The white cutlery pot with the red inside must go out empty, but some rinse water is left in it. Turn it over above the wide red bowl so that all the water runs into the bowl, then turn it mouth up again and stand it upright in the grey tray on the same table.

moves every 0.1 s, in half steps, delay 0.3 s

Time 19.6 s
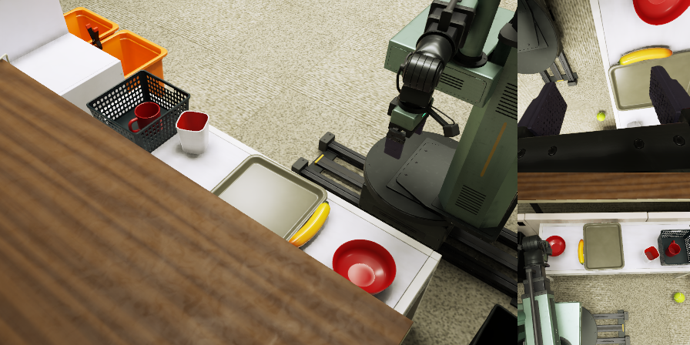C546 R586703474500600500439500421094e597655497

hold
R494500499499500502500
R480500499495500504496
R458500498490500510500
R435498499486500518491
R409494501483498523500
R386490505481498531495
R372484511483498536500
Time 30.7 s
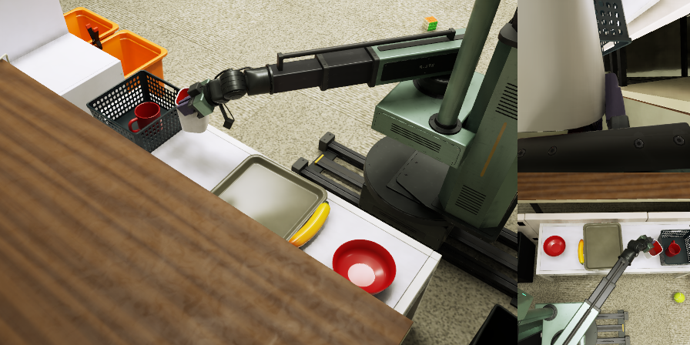C546 R447738541419558512489506401008e511710542

R593500427500458500500
R596500426501456498500
R597500425501458498500
R598500423500458500500
R598502425500456500500
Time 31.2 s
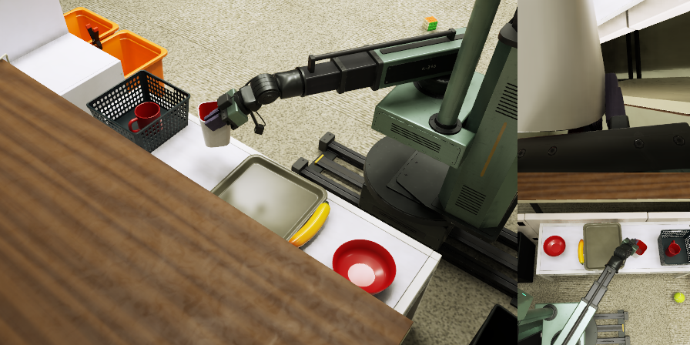C546 R468738524419557487521506402008e529710540

R598502425498456499500
R598502425498456499500
R600500426500456500500
R600500426500458500500
R600500426500458500500
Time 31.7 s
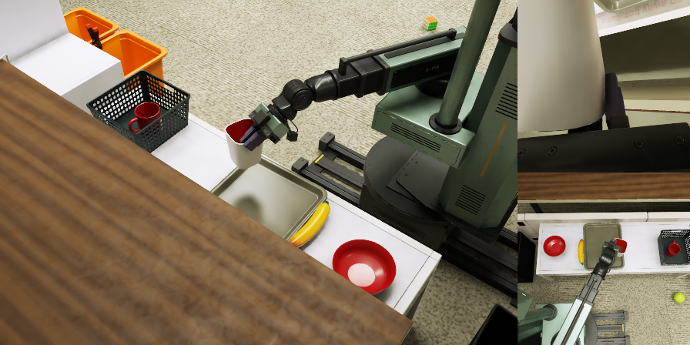C546 R495737503431558456557506418008e549709536

R600502426500456500500
R602502427498456499500
R602500427499458497500
R602500427498460495500
R604500428497462489500
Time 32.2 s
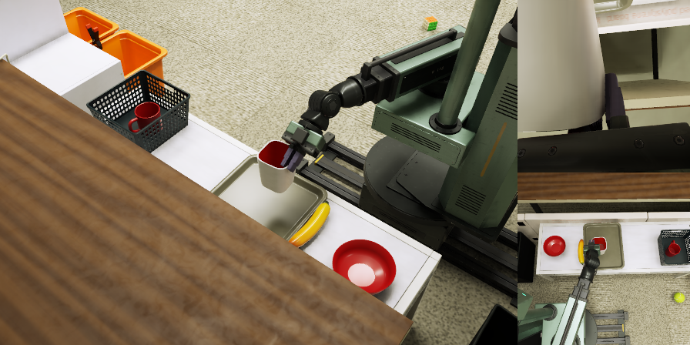C546 R523737482454558433585507447008e565709530

R603502430494466486500
R600500431496470482500
R603500430498472478500
R602498432499472477500
R601500434500474475500
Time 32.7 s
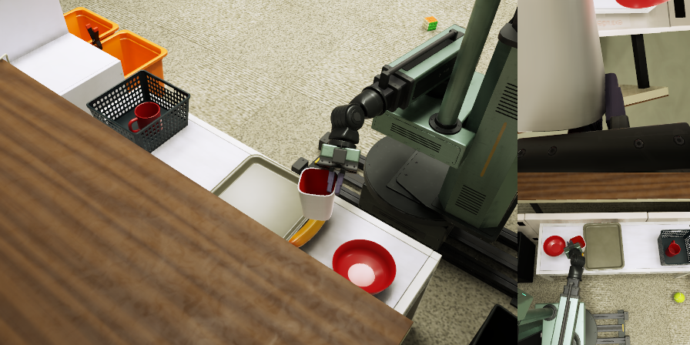C546 R554738460488558420598495481008e578709517

R598500434501476476500
R587500442503480477500
R574500451505482478500
R559500461505486482500
R546500468505490487500
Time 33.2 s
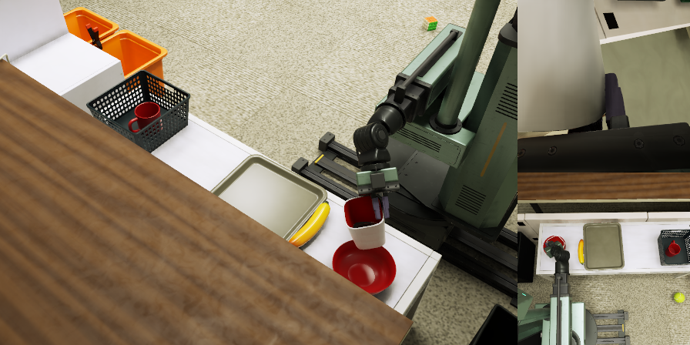C546 R579737443516558420597476502008e585709504

R532500478503494490500
R518500487501496494500
hold
R503502499
hold
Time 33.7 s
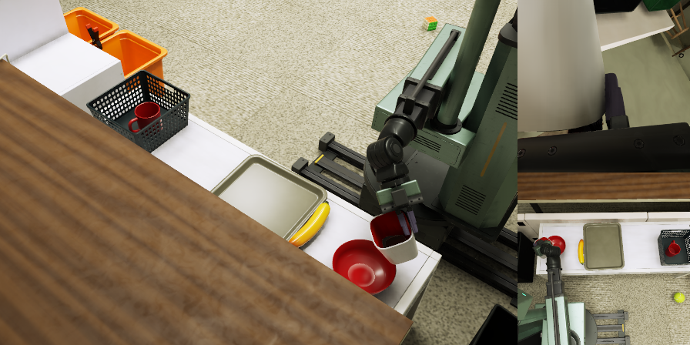C546 R592737434532558425592462510008e589709492

hold
R499500497504504493500
R497500494508510486500
R495500488510520476500
R494498486516528465500
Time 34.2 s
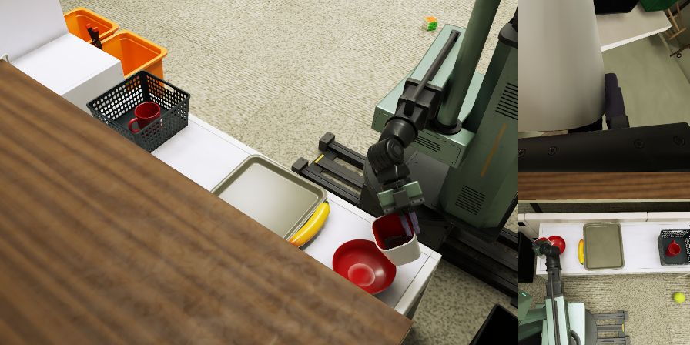C546 R593738434532557425592461510008e589710492

R491500482518530462500
R489500483518530462500
R486500484515528463500
R485500485513526466500
R487500486513524471500
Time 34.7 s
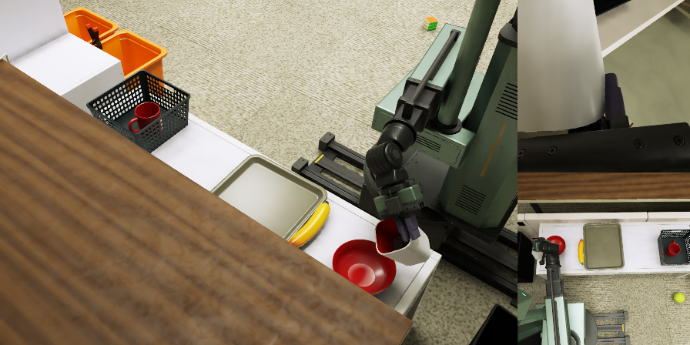C546 R591738430532558425575436483008e588709489

R486500488511520474500
R485500490510518476500
R487502491509516478500
R486500492508516481500
R486500492508516481500
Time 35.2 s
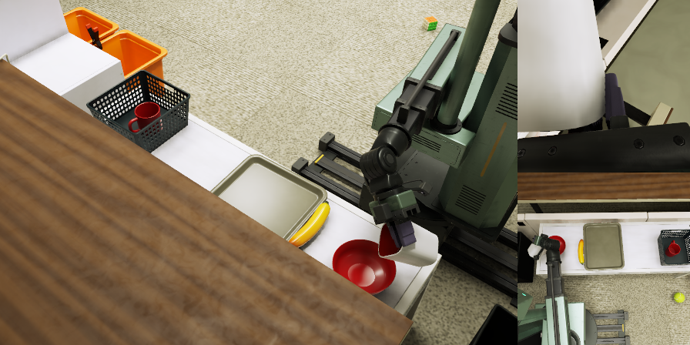C546 R587737426533558425547421460008e584709484

R486500492509514482500
R483500493509514482500
R483498493509514480500
R483498493509514480500
R485500494509514482500
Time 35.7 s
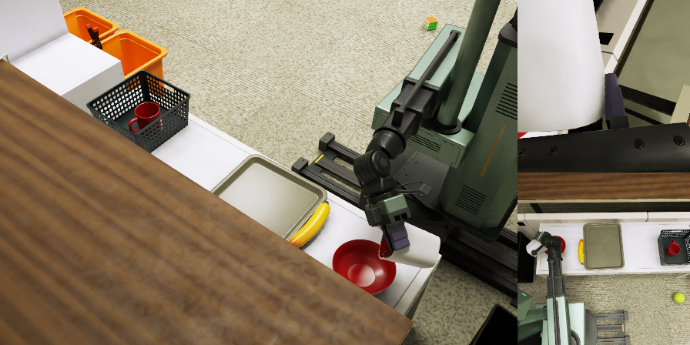C546 R582738424532558425522418447008e580710482

R485500494509514482500
R484500496509516482500
R484500496509516482500
R484498496508514481500
R482498495509514480500
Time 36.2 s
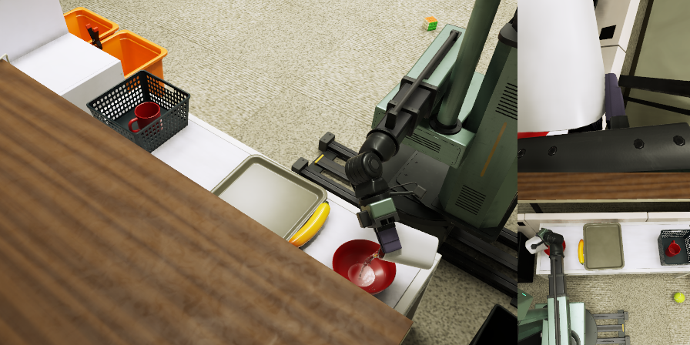C546 R578738422533558425501421439008e576710480

R484500496510514481500
R484500496509514482500
R483498498508516481500
R485496499507516479500
R482494500506516476500
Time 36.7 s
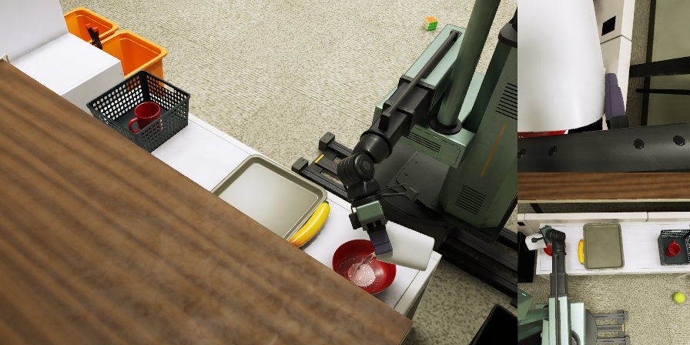C546 R573738421533558425475429434008e571710478

R478490502505518473500
R474482507502520467500
R469472511497522458500
R466458518492522451500
R464446526486520445500
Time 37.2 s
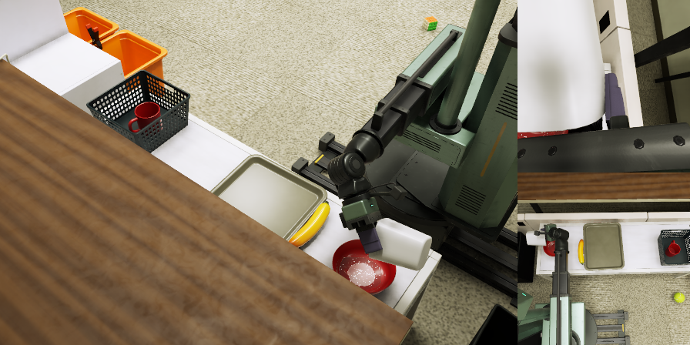C546 R568736421533554423450440437008e567710479

R467432532480516444500
R473422538474512443500
R480412537468508445500
R490406531462504448500
R502402522459500453500
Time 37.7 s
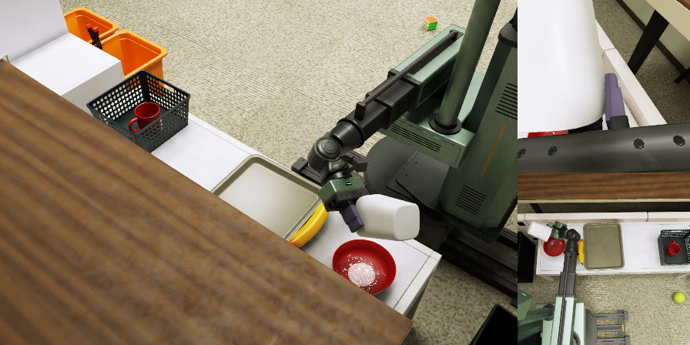C546 R559722428539525411417468455008e558710488

R510402512456496459500
R513414500459496467500
R515430490466498475500
R512452486474500484500
R508470489482500491500
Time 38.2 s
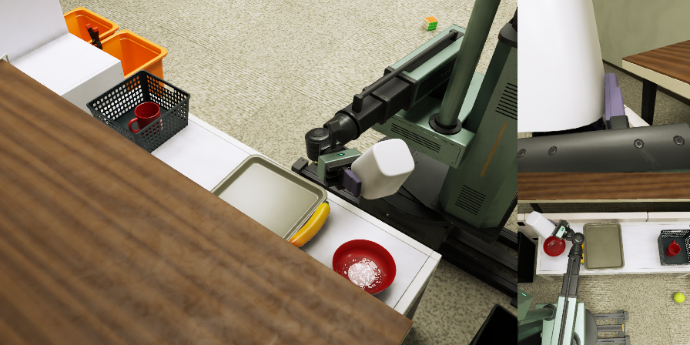C546 R558697434539475411408494462008e557710496

R506486494
hold
hold
hold
R500506500500504509500
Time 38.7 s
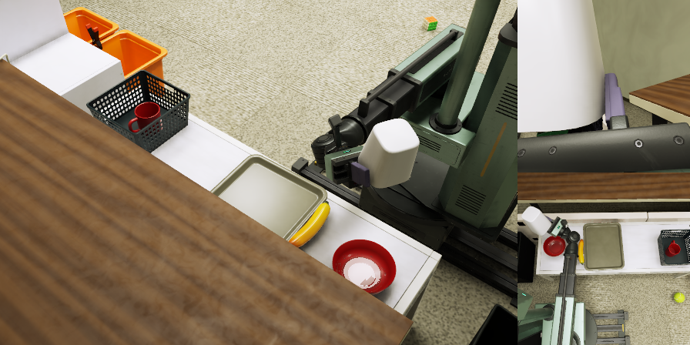C546 R561688432536456417408497462008e560709491

R499512502500508518500
R501524503501512532500
R503534504502516547500
R504544505502518560500
R506550506501518566500
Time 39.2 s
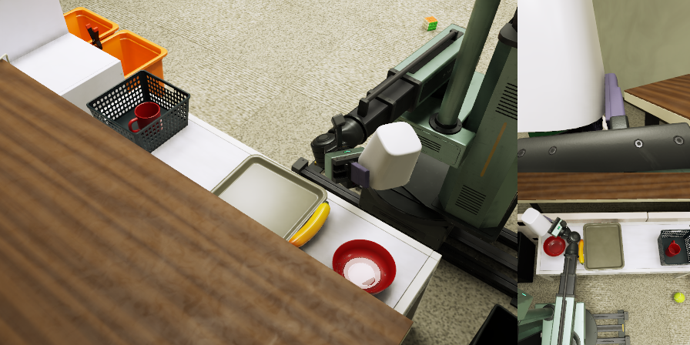C546 R561690432536460416407487466008e560709491

R510552503501514571500
R512552502502510573500
R517550502500508572500
R521550502499504574500
R524550501499500574500
